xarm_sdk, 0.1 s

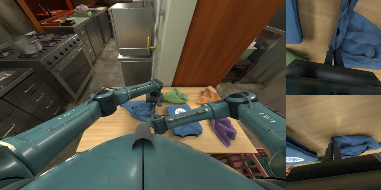R 390 -73 840, 52 0 -85, 0 100 0, 4. L 505 -75 840, 0 0 -100, 0 100 0, 7. Base. Head 0 49. Camera 107 0 1416, 66 0 -75, 0 -100 0
right.set_servo_cartesian([389.9, -73.0, 840.4, 179.9, 31.4, 179.9])
right.set_gripper_position(32)
left.set_servo_cartesian([504.8, -75.3, 839.7, 179.9, 0.2, 179.9])
left.set_gripper_position(54)
base.move(0.0, 0.0, 0.0)
head.move(0.1, 48.8)

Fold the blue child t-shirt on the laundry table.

right.set_servo_cartesian([389.1, -77.6, 836.9, 180.0, 31.4, 179.8])
right.set_gripper_position(10)
left.set_servo_cartesian([503.9, -79.5, 836.1, 180.0, 0.2, 179.7])
left.set_gripper_position(35)
